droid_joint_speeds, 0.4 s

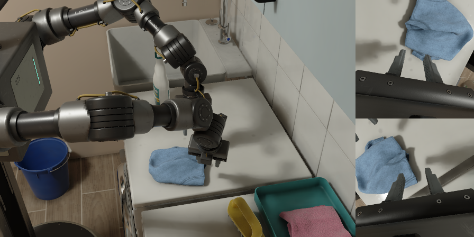R joints 106 13 -129 68 -35 37 -96, 663 -98 85, 2 41 -91, 97 -22 -7, 44. L joints 111 -1 -128 70 -49 35 88, 615 27 104, -1 -17 -99, -99 -16 4, 39. Torso joints 704. Base. Camera 612 -1078 995, -3 80 -61, 100 2 -3

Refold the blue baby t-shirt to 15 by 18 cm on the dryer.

[-0.15, 0.02, 0.06, -0.09, -0.04, 0.16, -0.64, 0.67, -0.25, -0.23, -0.18, -0.55, 0.08, 0.24, -0.20, 0.67, 0.004, 0.000, 0.000, 0.000]
